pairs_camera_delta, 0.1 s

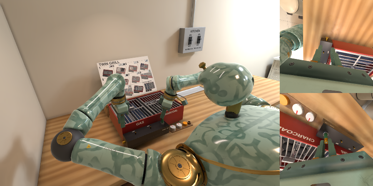R 130 128 815, -20 85 49, -31 42 -85, 12. L -90 147 698, 6 90 43, -44 -36 82, 28. Base. Camera 606, -4 -90 -43

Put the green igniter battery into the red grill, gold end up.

R: position x=+0 y=+5 z=+3 grip=-12 | L: position x=+0 y=+0 z=+0 | base forward=+0 left=+0 turn_left=+0.0
